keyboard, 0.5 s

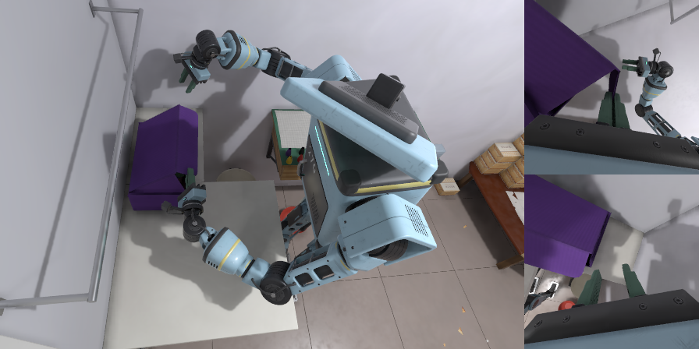R -184 832 955, -42 91 3, -60 -30 74, 38. L -130 917 609, -19 -5 98, 51 -86 6, 2. Base. Camera 1139, 11 82 56, 99 -13 0

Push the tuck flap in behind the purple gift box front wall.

R> a9 r4 s13 i3 q12 l7 z12 L> a2 f21 k2 j16
